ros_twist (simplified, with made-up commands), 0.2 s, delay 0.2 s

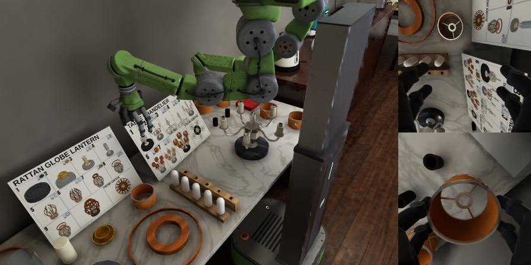R 587 -96 117, 1 0 -100, 70 71 1, 85, tips 19 -51 147, 18 49 147, -18 48 147, -18 -49 147. L 442 450 327, 0 0 -100, 100 -5 0, 100, tips 18 58 147, 18 -58 147, -18 -58 147, -18 58 147. Base. Camera -360 942 923, 56 -59 -58, -76 -65 -8

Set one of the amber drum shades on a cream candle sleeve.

right_twist: {linear: {x: -0.155, y: 0.038, z: 0.109}, angular: {x: 0.00, y: 0.00, z: 0.00}}
right_gripper: {position: 0.070}
right_thumb: {thumb_x: 0.000, thumb_y: 0.000, thumb_z: 0.000}
right_index: {index_x: 0.000, index_y: 0.000, index_z: 0.000}
right_middle: {middle_x: 0.000, middle_y: 0.000, middle_z: 0.000}
right_ring: {ring_x: 0.000, ring_y: 0.000, ring_z: 0.000}
left_twist: {linear: {x: 0.001, y: -0.002, z: 0.000}, angular: {x: 0.00, y: 0.00, z: 0.00}}
left_gripper: {position: 0.101}
left_thumb: {thumb_x: 0.000, thumb_y: 0.000, thumb_z: 0.000}
left_index: {index_x: 0.000, index_y: 0.000, index_z: 0.000}
left_middle: {middle_x: 0.000, middle_y: 0.000, middle_z: 0.000}
left_ring: {ring_x: 0.000, ring_y: 0.000, ring_z: 0.000}
cmd_vel: {linear: {x: 0.000, y: 0.000}, angular: {z: 0.00}}
